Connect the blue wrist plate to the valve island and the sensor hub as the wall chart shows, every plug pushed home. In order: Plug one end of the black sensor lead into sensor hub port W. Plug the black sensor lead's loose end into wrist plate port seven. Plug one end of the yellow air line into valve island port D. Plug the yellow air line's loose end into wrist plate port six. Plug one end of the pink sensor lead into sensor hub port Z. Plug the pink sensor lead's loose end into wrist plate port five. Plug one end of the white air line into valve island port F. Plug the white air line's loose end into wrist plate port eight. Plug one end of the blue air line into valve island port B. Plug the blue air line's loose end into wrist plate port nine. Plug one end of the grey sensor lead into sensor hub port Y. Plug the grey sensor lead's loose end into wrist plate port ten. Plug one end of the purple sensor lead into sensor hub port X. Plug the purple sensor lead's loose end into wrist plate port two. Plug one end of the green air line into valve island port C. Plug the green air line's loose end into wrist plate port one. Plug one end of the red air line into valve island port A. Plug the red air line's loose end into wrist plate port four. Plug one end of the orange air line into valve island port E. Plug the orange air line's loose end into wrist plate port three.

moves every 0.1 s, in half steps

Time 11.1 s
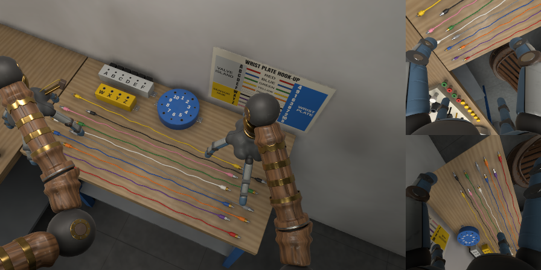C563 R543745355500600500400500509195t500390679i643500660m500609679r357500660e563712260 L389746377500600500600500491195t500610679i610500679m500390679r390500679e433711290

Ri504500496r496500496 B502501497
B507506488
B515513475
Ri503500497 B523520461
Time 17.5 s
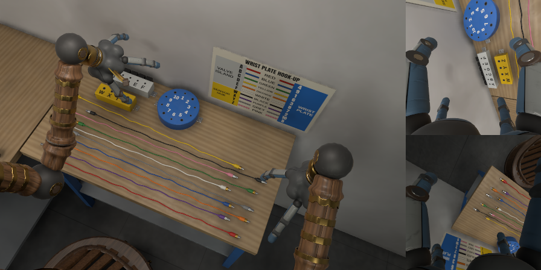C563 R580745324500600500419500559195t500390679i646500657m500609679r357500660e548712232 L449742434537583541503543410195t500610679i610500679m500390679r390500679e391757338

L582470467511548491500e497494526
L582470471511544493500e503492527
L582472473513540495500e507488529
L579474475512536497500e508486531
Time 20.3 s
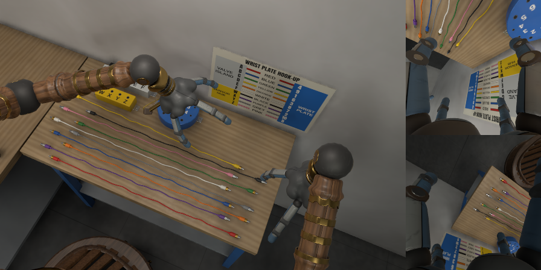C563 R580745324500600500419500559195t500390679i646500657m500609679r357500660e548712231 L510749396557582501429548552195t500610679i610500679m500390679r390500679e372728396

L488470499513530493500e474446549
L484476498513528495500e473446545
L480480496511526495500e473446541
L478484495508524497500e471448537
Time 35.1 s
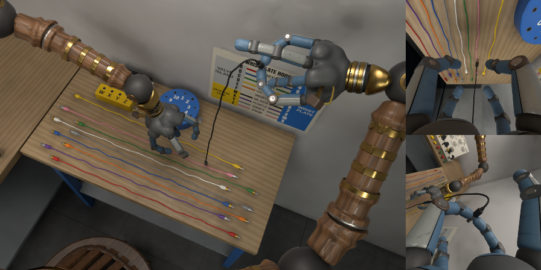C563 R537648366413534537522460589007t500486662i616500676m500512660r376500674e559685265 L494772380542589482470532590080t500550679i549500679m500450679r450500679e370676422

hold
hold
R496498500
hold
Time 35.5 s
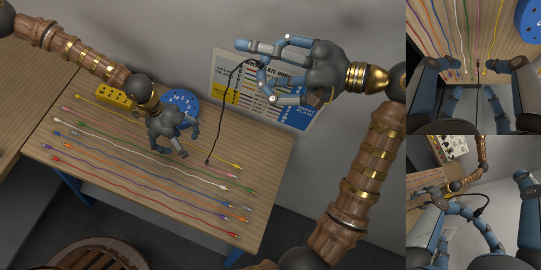C563 R537648366413534537523460589007t500485662i616500676m500512660r376500674e559685265 L494772380542589482470532590080t500550679i549500679m500450679r450500679e370676422

hold
hold
hold
hold
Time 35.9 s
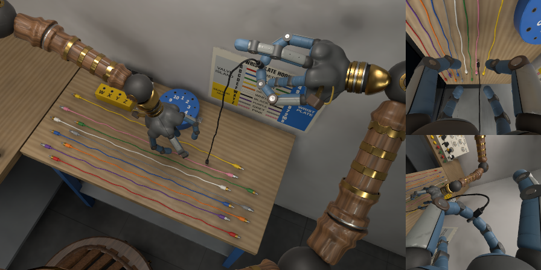C563 R537648366413534537523460589007t500485662i616500676m500512660r376500674e559685265 L494772380542589482470532590080t500550679i549500679m500450679r450500679e370676422

hold
hold
hold
hold
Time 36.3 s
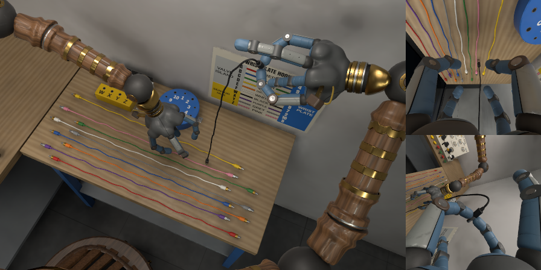C563 R537648366413534537523460589007t500485662i616500676m500512660r376500674e559685265 L494772380542589482470532590080t500550679i549500679m500450679r450500679e370676422

hold
hold
hold
hold
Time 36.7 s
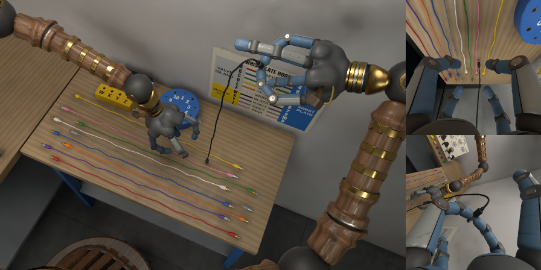C563 R537648366413534537523460589007t500485662i616500676m500512660r376500674e559685265 L494772380542589482470532590080t500550679i549500679m500450679r450500679e370676422

hold
hold
hold
hold
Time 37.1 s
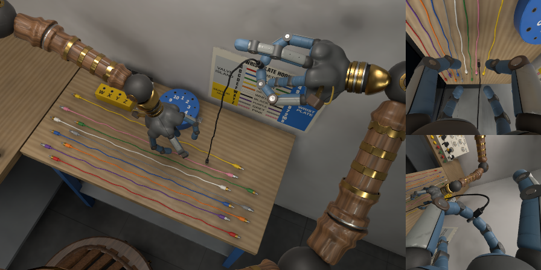C563 R537648366413534537523460589007t500485662i616500676m500512660r376500674e559685265 L494772380542589482470532590080t500550679i549500679m500450679r450500679e370676422

hold
hold
hold
hold
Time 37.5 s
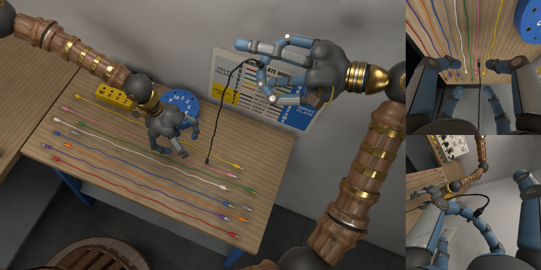C563 R537648366413534537523460589007t500485662i616500676m500512660r376500674e559685265 L494772380542589482470532590080t500550679i549500679m500450679r450500679e370676422

hold
hold
hold
hold
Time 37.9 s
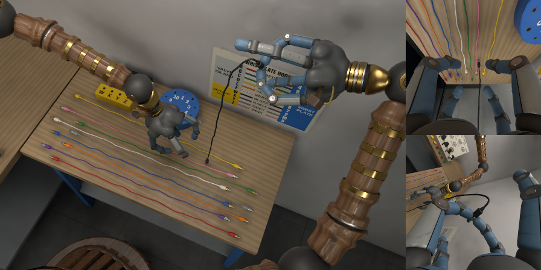C563 R537648366413534537523460589007t500485662i616500676m500512660r376500674e559685265 L494772380542589482470532590080t500550679i549500679m500450679r450500679e370676422

hold
hold
hold
hold
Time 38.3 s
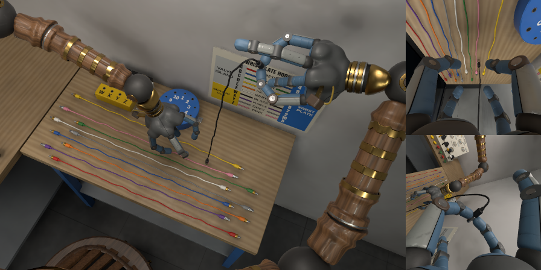C563 R537648366413534537523460589007t500485662i616500676m500512660r376500674e559685265 L494772380542589482470532590080t500550679i549500679m500450679r450500679e370676422

hold
hold
hold
hold
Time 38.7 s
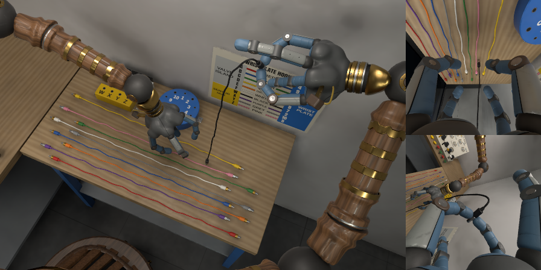C563 R537648366413534537523460589007t500485662i616500676m500512660r376500674e559685265 L494772380542589482470532590080t500550679i549500679m500450679r450500679e370676422

L506518501t500496500i495500500m500505500r505500500
L518540502500500498500t500490500i490500500m500510500r510500500e527524491
L528558501t500488500i488500500m500512500r512500500
L536568502t500488500i488500500m500513500r513500500
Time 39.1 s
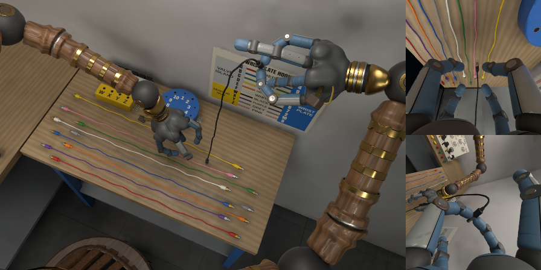C563 R537648366414534537523460589007t500485662i616500676m500512660r376500674e559685265 L498781380542589482470532590062t500540679i541500679m500459679r459500679e374681420

L542570501500500498500t500498499i496500499m500504499r504500499
L547564495502500496500t500493497i489500496m500511496r511500496e556546472
L556548484t500496500i496500500m500503500r503500500e566536470
L563532475t500496500i495500499m500505499r505500499e570528468
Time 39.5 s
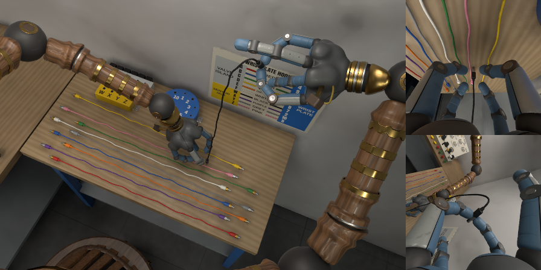C563 R537648366414534537522460589007t500485662i616500676m500512660r376500674e559685265 L512796379543588482471532590043t500532678i531500678m500469678r469500678e386690414

L547522477t500502502i502500502m500498502r498500502
L528518485t500497501i498500501m500503501r503500501
L511514493i498500501
L500510496t500495500i496500500m500505500r505500500
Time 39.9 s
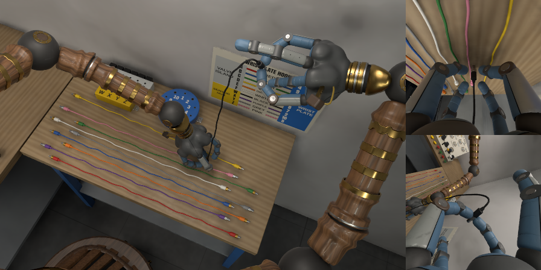C563 R538648366413534537523460589007t500485662i616500676m500512660r376500674e559685265 L518800376543588483471532590038t500529679i529500679m500471679r471500679e394694410

Lt500495500i495500500m500505500r505500500
Lt500495500i495500500m500504500r504500500
L498498500t500496499i495500498m500506498r506500498
Lt500491496i488500494m500513494r513500494
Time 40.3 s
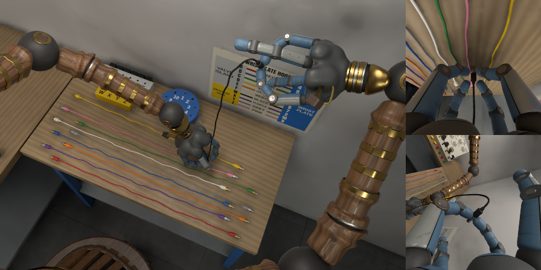C563 R537648366413534537523460589007t500485662i616500676m500512660r376500674e559685265 L518801376544588483471532590026t500523678i523500678m500478678r478500678e394695410

Lt500496500i496500500m500504500r504500500
Li500500502m500501502r501500502
Lt500499502i501500503m500499503r499500503
Lt500496501i498500501m500503501r503500501
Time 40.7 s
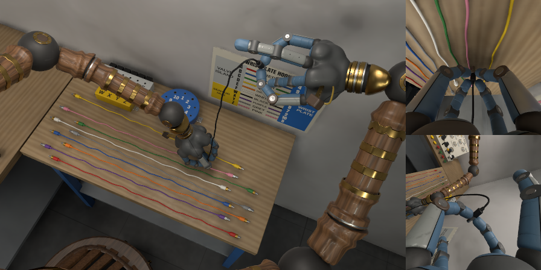C563 R537648366413534537523460589007t500485662i616500676m500512660r376500674e559685265 L518801376544588483471532590018t500519679i520500679m500481679r481500679e394695410

Lt500495500i496500500m500505500r505500500
Lt500495500i495500500m500505500r505500500
Lt500499500i495500500m500501500r503500500
Lt500500499i495500500r500500499
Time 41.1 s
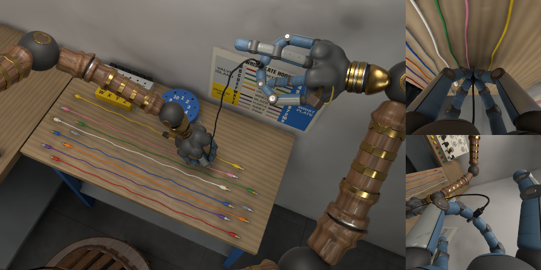C563 R537648366413534537523460589007t500485662i616500676m500512660r376500674e559685265 L518801376544588483471532590014t500516680i516500680m500483680r484500680e394695410

Lt500493496i493500495m500511494r510500494
Lt500487493i486500491m500518490r517500490
Li486500491m500518490r517500491
Li487500492
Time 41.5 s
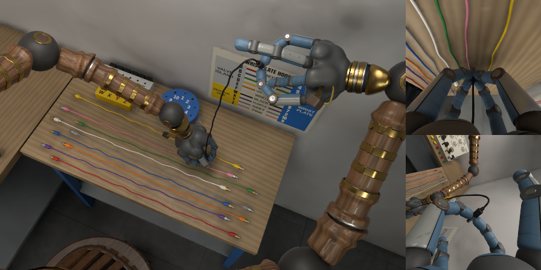C563 R537648366413534537523460589007t500485662i616500676m500512660r376500674e559685265 L518801376544588483471532590009t500514678i514500678m501485679r486500678e394695410

Lm499516491
hold
hold
hold
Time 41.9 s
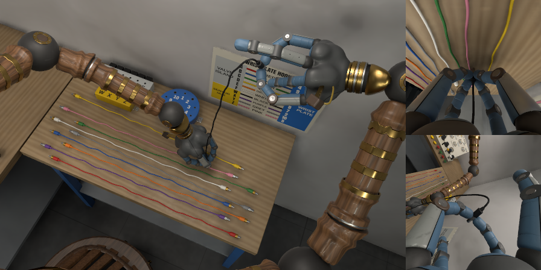C563 R537648366414534537523460589007t500485662i616500676m500512660r376500674e559685265 L518801376544588483471532590009t500514678i514500678m501485679r486500678e394695410

hold
hold
hold
hold
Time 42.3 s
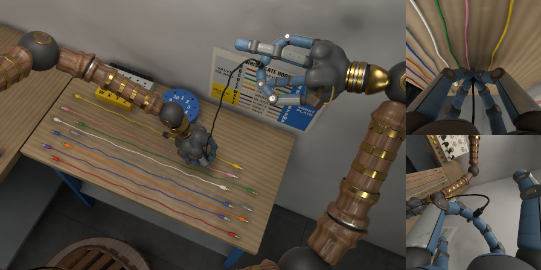C563 R537648366413534537523460589007t500485662i616500676m500512660r376500674e559685265 L518801376544588483471532590009t500514678i514500678m501485679r486500678e394695410

hold
hold
hold
L496494500m498516491r515499491
L486474502
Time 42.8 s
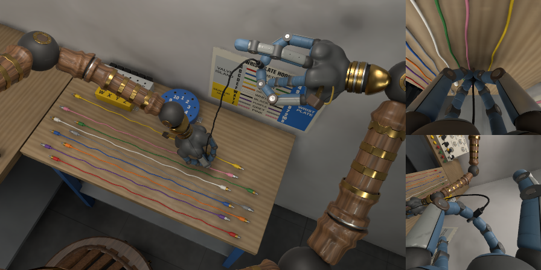C563 R537648366413534537523460589007t500485662i616500676m500512660r376500674e559685265 L518801376544588483471532590009t500514678i514500678m501485679r486500678e394695410

L475448509
L466424514t500489494i486501492m498517491r516498491e468454528
L456412517t500487493i484501490m498519489r519498489e462442532
R496498500500500498500 L447412524t500486492i481501488m498521487r521498488e450444530
